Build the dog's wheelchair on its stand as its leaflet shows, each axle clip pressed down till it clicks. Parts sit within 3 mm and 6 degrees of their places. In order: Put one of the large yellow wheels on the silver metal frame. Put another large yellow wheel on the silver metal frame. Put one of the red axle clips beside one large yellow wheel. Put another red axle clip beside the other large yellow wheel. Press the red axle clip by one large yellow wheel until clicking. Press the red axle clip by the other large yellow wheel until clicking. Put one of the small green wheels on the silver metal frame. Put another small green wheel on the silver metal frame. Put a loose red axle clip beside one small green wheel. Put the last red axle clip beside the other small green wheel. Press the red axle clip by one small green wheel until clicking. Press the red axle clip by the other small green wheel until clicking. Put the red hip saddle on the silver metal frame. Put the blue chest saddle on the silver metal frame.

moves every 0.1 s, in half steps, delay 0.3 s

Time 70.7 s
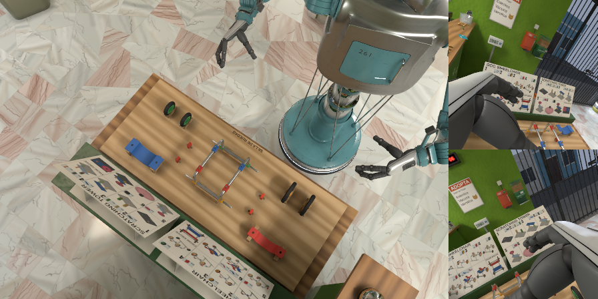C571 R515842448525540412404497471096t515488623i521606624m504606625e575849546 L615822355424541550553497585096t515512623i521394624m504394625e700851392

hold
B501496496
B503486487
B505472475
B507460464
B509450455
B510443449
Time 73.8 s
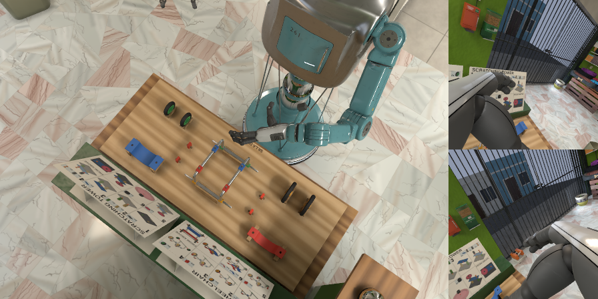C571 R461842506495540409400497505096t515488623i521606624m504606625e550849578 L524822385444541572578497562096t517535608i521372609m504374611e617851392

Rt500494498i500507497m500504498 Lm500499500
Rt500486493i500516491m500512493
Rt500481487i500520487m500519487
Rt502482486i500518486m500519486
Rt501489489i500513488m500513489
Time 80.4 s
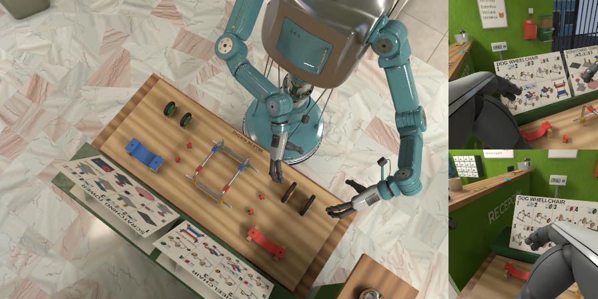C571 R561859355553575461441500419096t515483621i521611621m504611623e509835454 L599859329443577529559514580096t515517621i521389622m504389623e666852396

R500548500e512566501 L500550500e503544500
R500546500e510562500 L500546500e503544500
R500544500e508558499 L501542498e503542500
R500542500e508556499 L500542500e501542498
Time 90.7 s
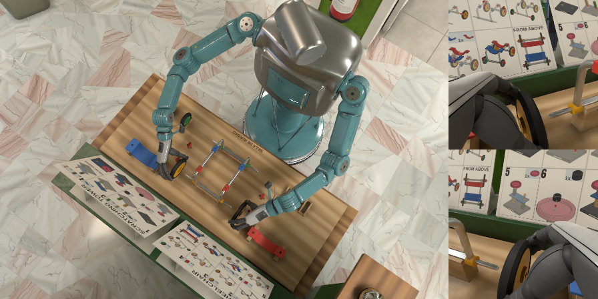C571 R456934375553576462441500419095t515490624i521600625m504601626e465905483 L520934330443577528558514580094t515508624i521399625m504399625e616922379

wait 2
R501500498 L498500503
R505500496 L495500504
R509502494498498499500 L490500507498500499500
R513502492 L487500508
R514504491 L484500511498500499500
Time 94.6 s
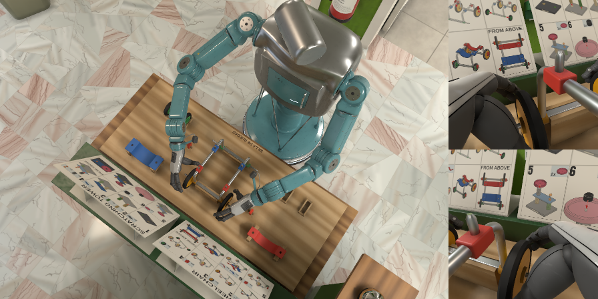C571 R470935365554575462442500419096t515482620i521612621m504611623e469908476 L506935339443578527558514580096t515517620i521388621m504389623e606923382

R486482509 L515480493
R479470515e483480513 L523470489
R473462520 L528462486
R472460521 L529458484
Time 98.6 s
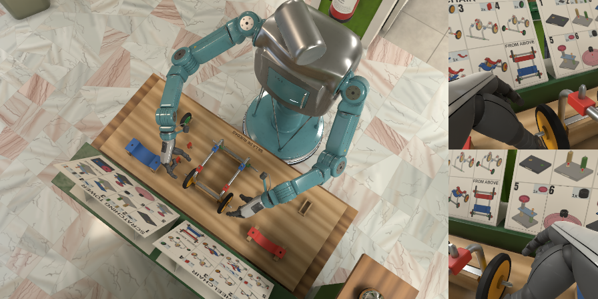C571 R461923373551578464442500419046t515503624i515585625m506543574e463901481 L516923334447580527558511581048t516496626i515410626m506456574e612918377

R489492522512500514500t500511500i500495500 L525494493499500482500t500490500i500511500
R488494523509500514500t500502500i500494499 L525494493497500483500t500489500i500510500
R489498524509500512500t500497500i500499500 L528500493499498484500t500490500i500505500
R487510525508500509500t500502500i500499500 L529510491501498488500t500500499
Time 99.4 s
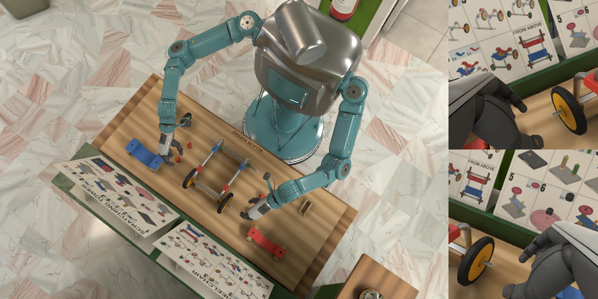C571 R455923383536590474441500419021t516521624i516571625m506543574e460897487 L528923331464590526558500581026t515483624i515427625m506456574e615913372

R485532527i500501500 L529532491t500501500i500499500
R490524520 L522524494t500499500i500498500
R493516512 L515516496
R495508506 L508508499
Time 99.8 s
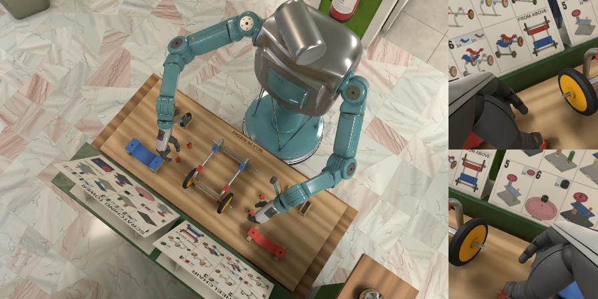C571 R452929389536590474441500419021t516522624i516571625m506543575e460899492 L534929330464590525559500581019t515478624i516431625m506457574e620916373

L503504500
R500500500
hold
hold
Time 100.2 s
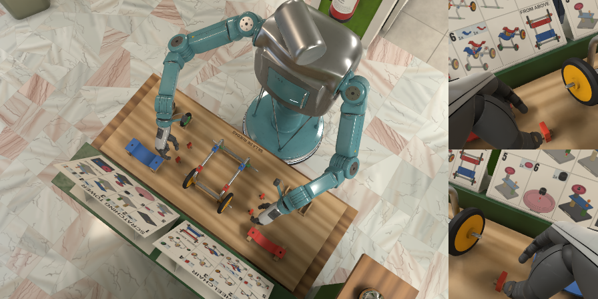C571 R451932391536590474441500419021t516522624i515572625m506543575e459900495 L537932329464590525559500581021t515478624i516428625m506457575e623918374

hold
hold
hold
R501500498
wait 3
R503506500 L498506503
R505514496 L494514505
R510526493 L490526507
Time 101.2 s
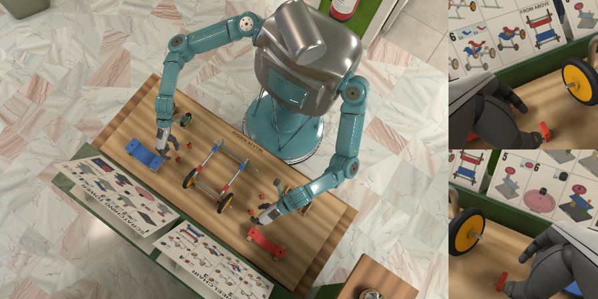C571 R451932391536590474441500419021t516522624i515572625m506543575e460900495 L537932329464590525559500581021t515478624i516428625m506457575e623918374

R513534492 L487534508
R514536491 L486536509
R512530491 L487532510
R509524494e502504497 L491524508
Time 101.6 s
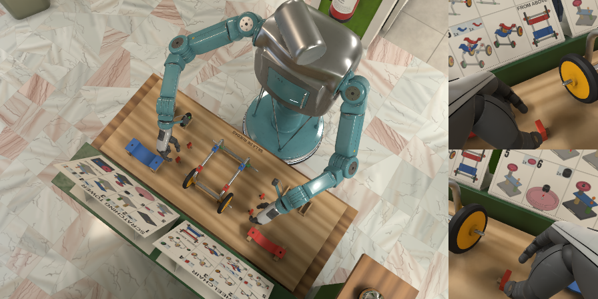C571 R452936390536590474441500419021t516522624i515572625m506543575e460901494 L535936330464590525559500581021t515478624i516428625m506457575e623919375

R505514496 L495514504
hold
R501502498
Rt500503500i500498500 L500500500t500498500i500502500
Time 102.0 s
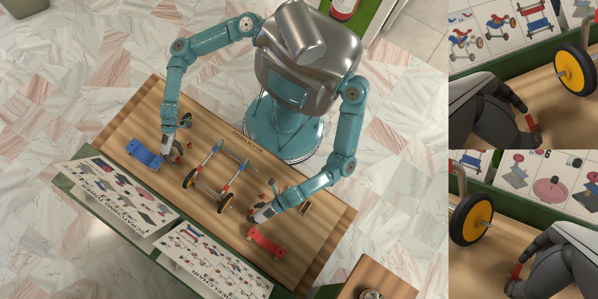C571 R455942389536590474442500419021t516522624i515572625m506543575e461904493 L533942332464590525559500581021t515478624i516428625m506457575e622922378

Rt500505500i500496500 Lt500496500i500504500
hold
Rt499504500i499496500 Lt500496500i500504500
Rt499504500i499496500 Lt500497500i500504500
Ri500496500 Lt499497500i499504500
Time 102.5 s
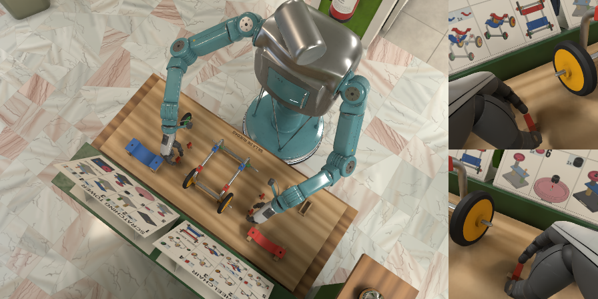C571 R455942388536590474441500419018t516524624i516570625m506543574e462904493 L533942332464590525559500581019t516477624i516429625m506457575e622922378

Rt500504500i500495500 Lt499497500i499504500
Rt500504500i500495500 Lt500497500i500504500
Rt500501500i500499500 Lt500497500i500505500
Rt501507498i502492498m500500498 Li500503499
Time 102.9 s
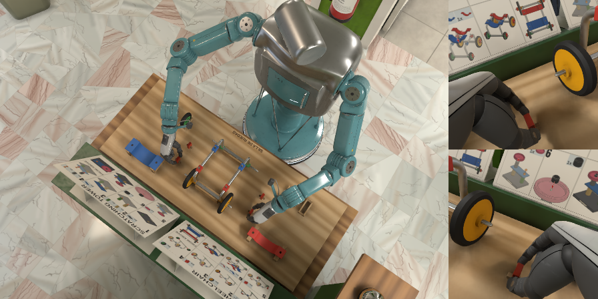C571 R455942388536590474441500419011t515529624i515565625m506543574e462904493 L533942332464590525559500581012t515473624i516434625m506457575e622922378

Rt502515495i503484494m500500497 Lt501490498i502510497m500500497
Rt502520493i503480492m500500497 Lt502482494i503517494
Rm500500497 Lt502480493i503519493m500500497
Rt502521493i503481493m500500497 Lt502479493i503520493m500500497
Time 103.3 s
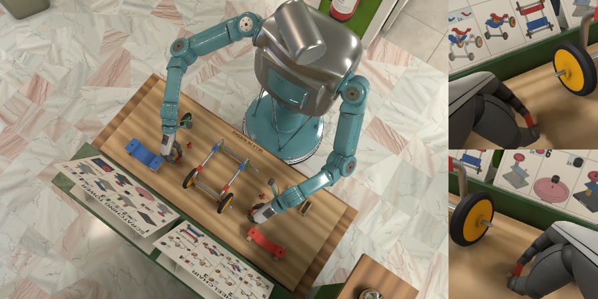C571 R455942388536590474441500419009t515530625i515564626m506543574e461904493 L533942332464590525559500581010t515471624i515437626m506457575e622922378

Rm500500497 Lm500500497
Rm500500497 Lm500500497
Lt502480493m500500497
Rm500500497
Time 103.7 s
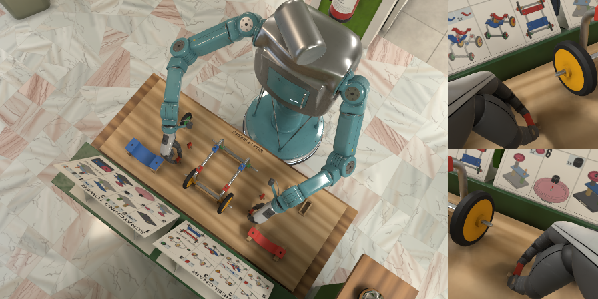C571 R455942388536590474441500419007t515531624i515562625m506544569e461904493 L533942332464590525559500581007t515469624i515438625m506456569e622922378

R500496500 L500498500m500500497
R500492500m500500497 L500492500
R500482500 L499480502m500500497
R501470498 L497470500
R503458492m500501498 L489460502
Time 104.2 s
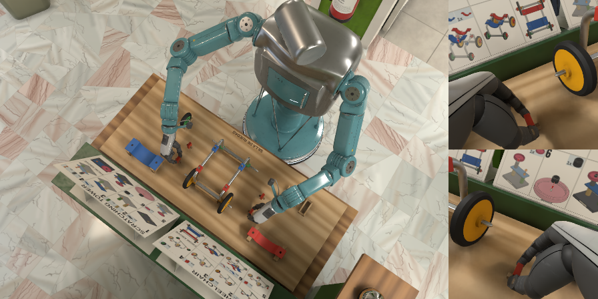C571 R455942388536590474441500419007t515531624i515562625m506544566e461904493 L533942332464590525559500581007t515469624i515438625m506456566e622922378

R509452482 L478452503501500498500m500499498
R517452467 L464450505
R523452455 L450452508501498498500
R528460449 L440460510
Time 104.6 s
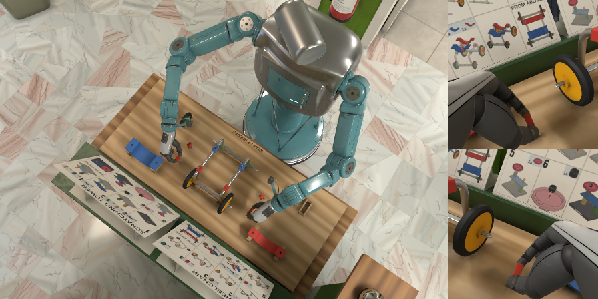C571 R455935387536590474441500419007t515531624i515562625m506544563e461902492 L531935332464590525559500581007t515469624i515438625m507456564e621920376

R529472447500502500500 L438470509
R527484450 L444484508
R521494458 L454496508
R515500469 L465502507
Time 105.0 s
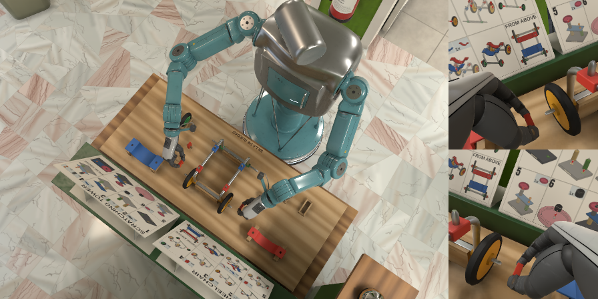C571 R460926378536590474441500419008t515531624i515562625m506545563e462899483 L520926334465590526558499582008t515469624i515438625m507455562e611914374

R510504480 L478504503
R508504489 L486502502
hold
hold
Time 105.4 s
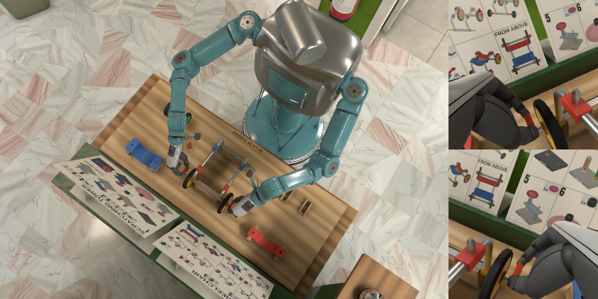C571 R465925370536590474441500419008t515531624i515562625m506545563e465898474 L511925335465590526558499582008t515469624i515438625m507455562e602911374

hold
hold
hold
L503500500
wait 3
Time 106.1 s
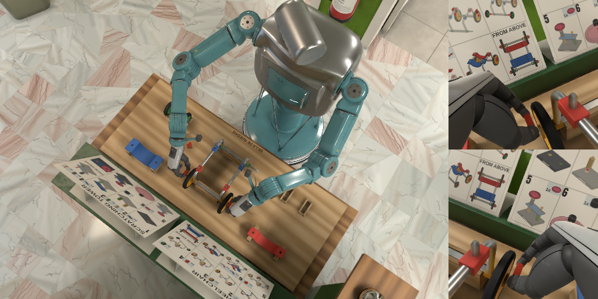C571 R465925369536590474441500419008t515531624i515562625m506545563e465898473 L510925336465590526558499582008t515469624i515438625m507455562e601910375

R500502500502500501500 L500504500
R501506498 L499506502499500502500
R502510497 L499510502499500504500
R502512497502502501500 L499514502
R501514498 L499516502
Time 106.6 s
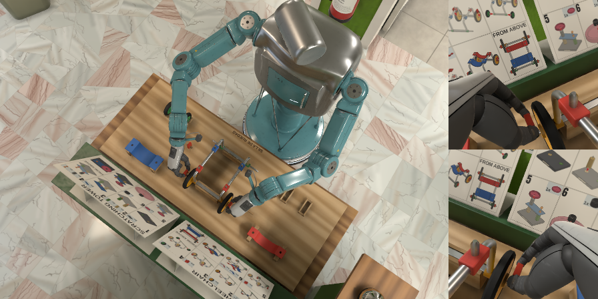C571 R465925369535590474441500419008t515531624i515562625m506545563e465898473 L511925335465590526558499582008t515469624i515438625m507455562e601911375

R501516498 L499516502
R500516500 L499514502
R503512500 L499512502
R501508498 L499510502
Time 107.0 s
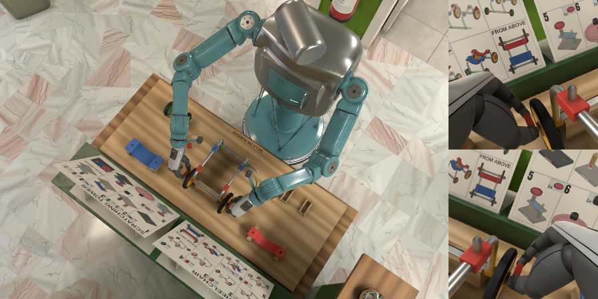C571 R466928368534590475440501420008t515531624i515562625m506545563e466899472 L510928336463589526558500582008t515469624i515438625m507455562e602913376

R501506498 L499508502
hold
L500502500
hold
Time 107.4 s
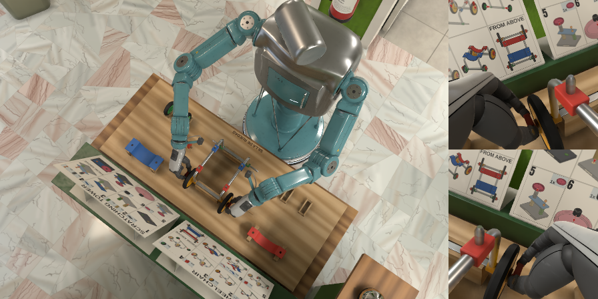C571 R466931368534590475440501420008t515531624i515562625m506545563e467900472 L510930336463589526558501582008t515469624i515438625m507455562e602914376

hold
Rt501511497i502490497 Lt501490497i502510497
Rt500499500i500499500 Lt500501500i500501500
Ri500501500 Li500499500
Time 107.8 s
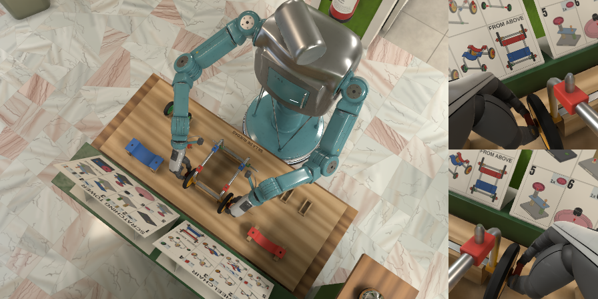C571 R466931368534590475440500420008t515531624i515562625m506545563e467900472 L510931336463589525558501582008t515469624i515438625m507455562e602914376

Rt500498500i500501500 Lt500501500i500498500
Rt500498500i500502500 Lt500501500i500498500
Rt500498500i500502500 Lt500502500i500498500
Rt500498500i500502500 Lt500503500i500498500
